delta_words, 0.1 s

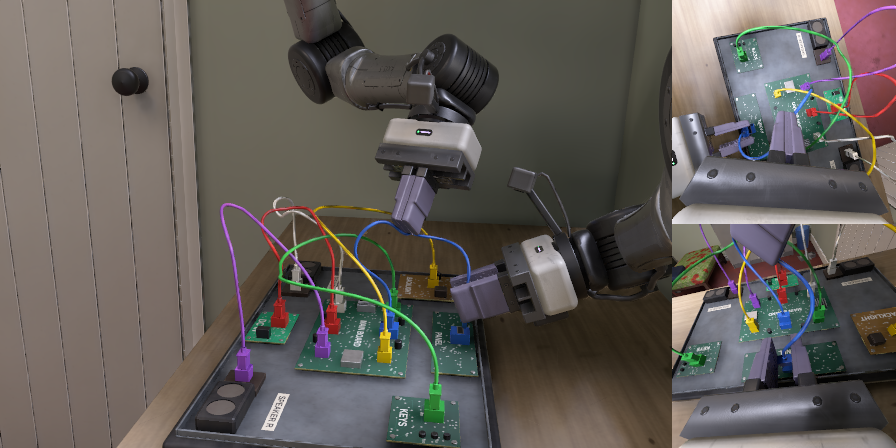R 141 263 641, -91 38 14, 16 0 99, 19. L 77 179 654, -32 80 -50, -84 0 54, 0. Base. Camera 344, 0 27 96, 100 -1 0

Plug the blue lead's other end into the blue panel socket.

R left 4 away 2 close 19 L right 0 tipaway 0
